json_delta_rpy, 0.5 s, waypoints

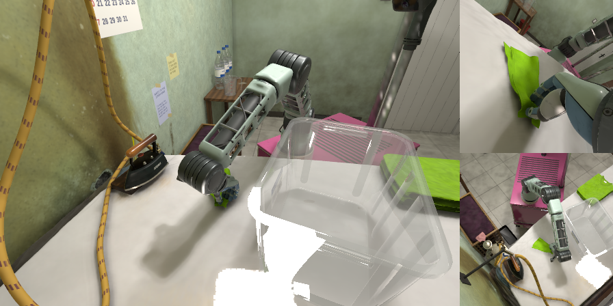R 838 185 814, -1 -1 -100, -84 -54 1, 13, tips 12 25 105, 17 51 105, 4 50 105, -11 45 102, -24 49 92. Camera 1065 638 1327, -41 -72 -57, -86 52 -3

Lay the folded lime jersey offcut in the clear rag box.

{"arm": {"position": {"x": -3.7, "y": -2.4, "z": -2.3}, "rotation": {"roll": 0.0, "pitch": 0.1, "yaw": 0.0}, "grip": 0.00, "thumb": {"thumb_x": 0.1, "thumb_y": 9.3, "thumb_z": -0.4}, "index": {"index_x": 0.0, "index_y": -8.3, "index_z": 0.2}, "middle": {"middle_x": 0.0, "middle_y": -8.7, "middle_z": 0.2}, "ring": {"ring_x": 0.0, "ring_y": -6.0, "ring_z": 0.0}, "little": {"little_x": 0.9, "little_y": -7.8, "little_z": 0.1}}}
